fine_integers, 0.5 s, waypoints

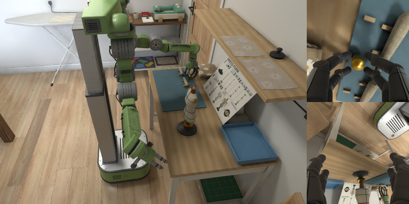R 178 -568 121, 36 37 -86, -64 76 6, 126, tips 18 -74 147, 18 74 147, -18 74 147, -18 -74 147. L 607 203 35, 0 0 -100, -97 -26 0, 26, tips 19 21 147, 18 -21 147, -18 -22 147, -18 21 147. Base. Camera 84 -1189 1049, 12 74 -67, 99 -15 1
17759,-56770,12085,-8832,24853,3237,12610,1842,-7385,14667,1842,7368,14672,-1842,7368,14672,-1842,-7368,14672,60651,20324,3520,-24874,19160,-32,2576,1853,2082,14664,1842,-2094,14704,-1842,-2182,14651,-1842,2106,14681,0,0,0

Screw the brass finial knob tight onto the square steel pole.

17768,-56786,12073,-8836,24857,3231,12610,1842,-7381,14669,1842,7362,14674,-1842,7362,14675,-1842,-7362,14675,60659,20324,3527,-24879,19159,-35,675,1853,1119,14663,1842,-1003,14709,-1842,-1266,14654,-1842,1067,14685,0,-6,-1
